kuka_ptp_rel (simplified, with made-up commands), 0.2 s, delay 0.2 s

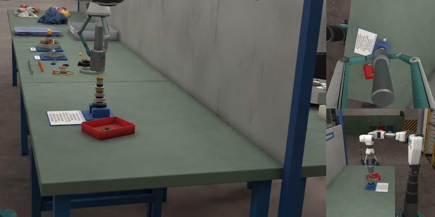R joints 91 27 -87 101 -89 93 -90, 450 1 245, 0 0 -100, 96 -28 -1, 46, tips 0 -28 198, 26 16 199, -26 16 199. Torso joints 423. Base. Camera -57 -1966 610, 36 89 -27, 93 -36 5

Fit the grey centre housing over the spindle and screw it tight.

PTP_REL {A1 0.07, A2 0.10, A3 -0.17, A4 0.04, A5 0.04, A6 -0.15, A7 -0.06}
GRIP(32.0)
